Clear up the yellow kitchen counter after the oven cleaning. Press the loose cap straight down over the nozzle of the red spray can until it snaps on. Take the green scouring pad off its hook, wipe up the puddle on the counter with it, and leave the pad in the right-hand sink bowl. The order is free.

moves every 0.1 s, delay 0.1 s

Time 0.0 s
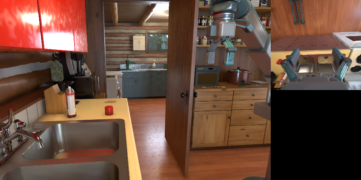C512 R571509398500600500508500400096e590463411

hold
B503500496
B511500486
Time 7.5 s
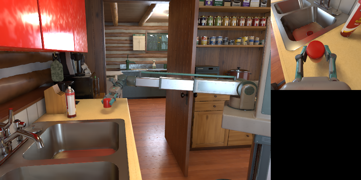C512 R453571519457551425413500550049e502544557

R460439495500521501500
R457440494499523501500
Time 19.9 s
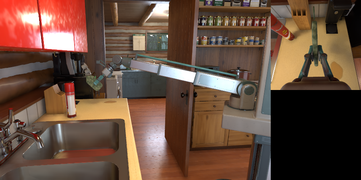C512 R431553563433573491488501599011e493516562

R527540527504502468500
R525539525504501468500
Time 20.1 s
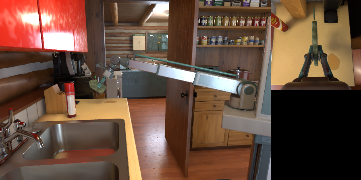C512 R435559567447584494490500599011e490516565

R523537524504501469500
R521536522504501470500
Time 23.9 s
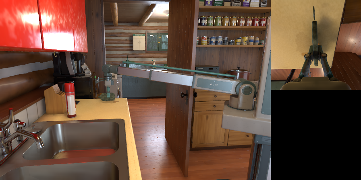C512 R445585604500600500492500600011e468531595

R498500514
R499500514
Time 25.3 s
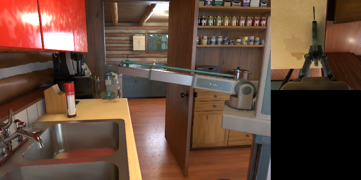C512 R445585614500600500492500600011e468531605

R527500481
R521500481
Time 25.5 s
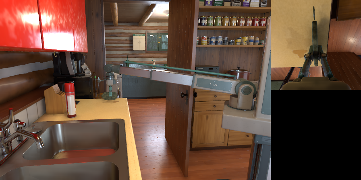C512 R449585611500600500492500600011e471531603

R513500483
R506500484
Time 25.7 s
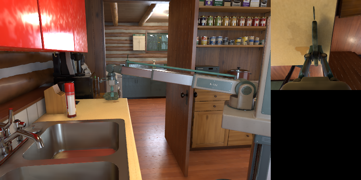C512 R453585608500600500492500600011e476531600

R503500486
R502500486
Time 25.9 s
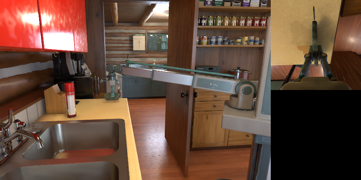C512 R454585605500600500492500600011e477531597

R502500486
R502500486
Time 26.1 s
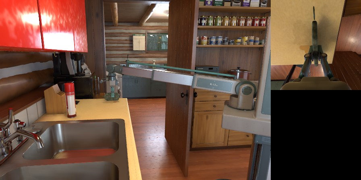C512 R454585603500600500492500600011e477531595

R501500486
R501500486
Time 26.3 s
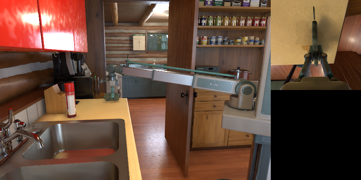C512 R454585601500600500492500600011e478531593

R501500486
R501500487
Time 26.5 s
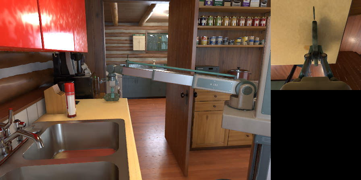C512 R454585599500600500492500600011e478531591

R502500487
R502500487
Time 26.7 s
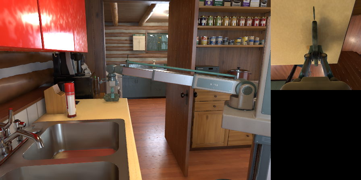C512 R454585597500600500492500600011e478531589

R502500486
R501500486
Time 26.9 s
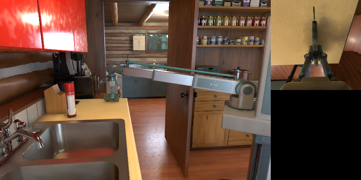C512 R455585594500600500492500600011e478531586

R501500486
R501500486
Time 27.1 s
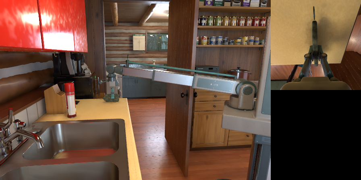C512 R455585592500600500492500600011e479531585

R501500486
R501500487
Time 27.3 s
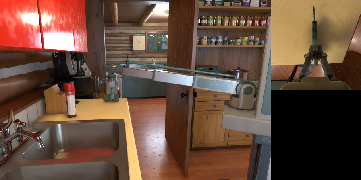C512 R455585590500600500492500600011e479531583

R501500487
R502500487
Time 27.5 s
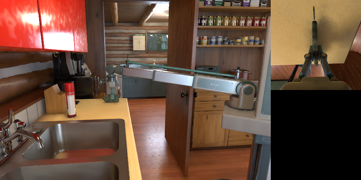C512 R455585588500600500492500600011e479531581

R502500486
R502500486
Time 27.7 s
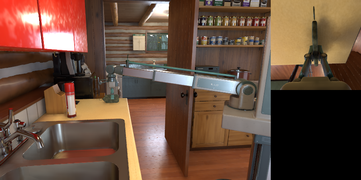C512 R455585585500600500492500600011e479531578

R501500486
R501500486
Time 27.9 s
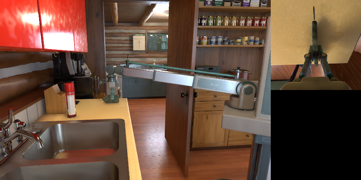C512 R456585584500600500492500600011e480532577

R501500486
R502500487
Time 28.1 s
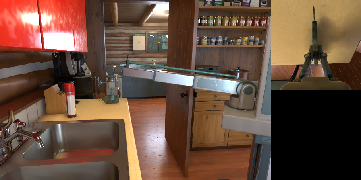C512 R456585581500600500492500600011e480532575

R502500487
R501500486
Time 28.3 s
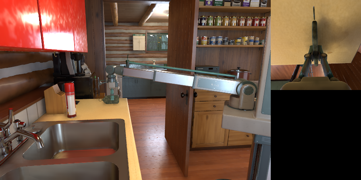C512 R456585579500600500492500600011e480532573

R501500486
R501499485
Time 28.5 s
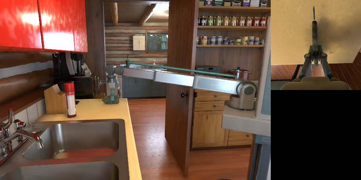C512 R456585576500600500492500600011e480532570

R502496486
R501485488
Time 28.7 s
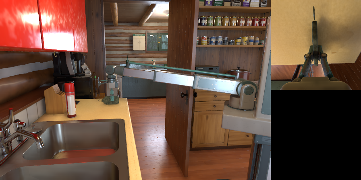C512 R456585574500600500492500600011e480531568

R501471490
R500456486
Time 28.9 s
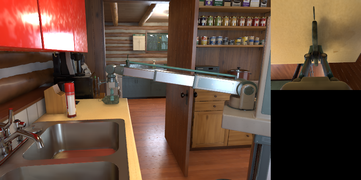C512 R456583573500600500492500600011e481530567

R500448481
R499450479
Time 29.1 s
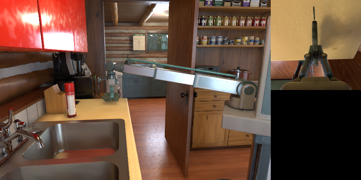C512 R456576571500600500492500600011e481525566

R499459481
R500474489
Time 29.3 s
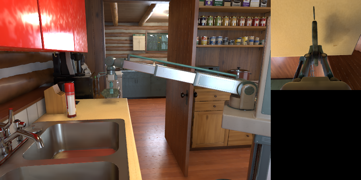C512 R456568567500600500492500600011e480517563

R500487494
hold
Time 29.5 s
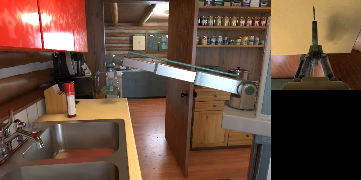C512 R456563565500600500492500600011e480513561

hold
R500500500
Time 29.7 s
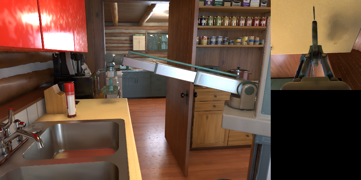C512 R456563565500600500492500600011e480511560

hold
R502503509
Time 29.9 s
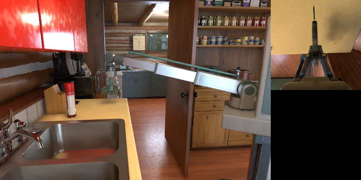C512 R456563565500600500492500600011e480511560

R506508523
R510514541
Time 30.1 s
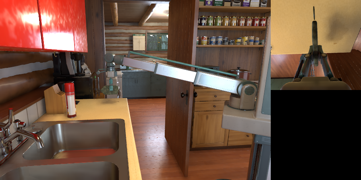C512 R457564567500600500492500600011e481512562

R514519556
R516522564
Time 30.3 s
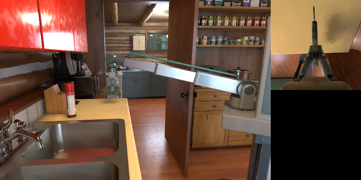C512 R459566575500600500492500600011e483515569

R517524567
R515526563
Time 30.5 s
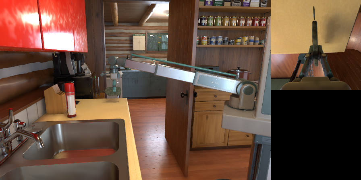C512 R462570586500600500492500600011e485518579

R512530556
R507532542
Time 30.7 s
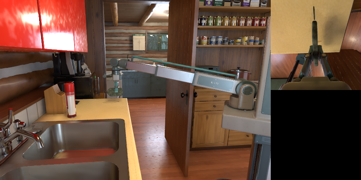C512 R464573593500600500492500600011e487520583

R504532526
R502528510
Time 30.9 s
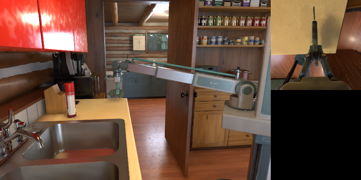C512 R465580601500600500492500600011e488527592

R501520499
R501512491
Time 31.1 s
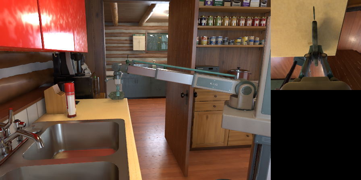C512 R465584601500600500492500600011e488530593

R501506486
R502502484
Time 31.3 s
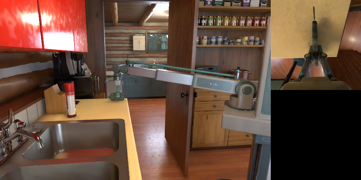C512 R465585600500600500492500600011e489531592

R502500483
R502500483
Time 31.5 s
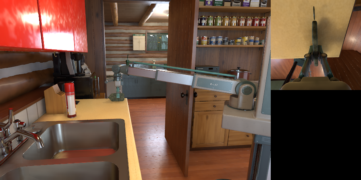C512 R466585597500600500492500600011e489532588

R502500483
R502500483
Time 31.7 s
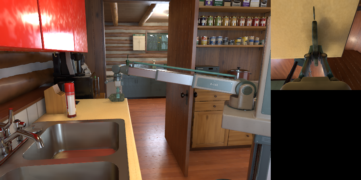C512 R466585595500600500492500600011e489532587

R502500484
R501496484
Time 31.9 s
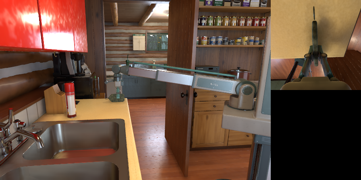C512 R466585592500600500492500600011e490532585

R501489484
R500478479
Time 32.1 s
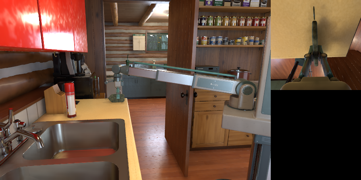C512 R466584589500600500492500600011e490531581

R499466470
R498458460
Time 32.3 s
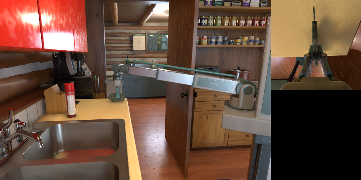C512 R466581586500600500492500600011e490529580

R497454452
R496458452
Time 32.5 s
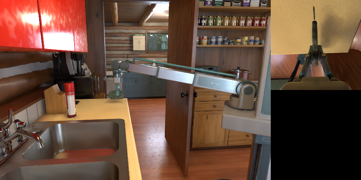C512 R466574580500600500492500600011e490524575

R496465459
R497476470
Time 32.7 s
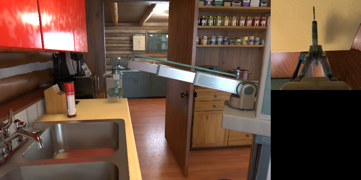C512 R465566570500600501492499600011e489515565

hold
hold
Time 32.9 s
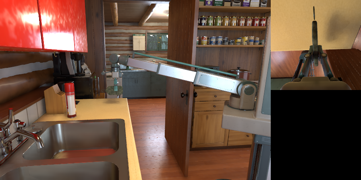C512 R464563567500600501492499600011e488512561

R500499498
hold
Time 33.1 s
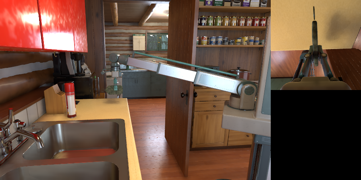C512 R464563566500600500492500600011e488512561

hold
R497500483501497501500
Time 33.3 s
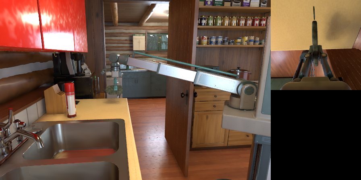C512 R464563566500600500492500600011e488512561

R494501466503494502500
R491502446504490503500
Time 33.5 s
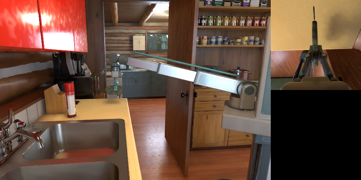C512 R464563564500600501490499600011e488512560

R489503435506487504500
R488504430506486504500
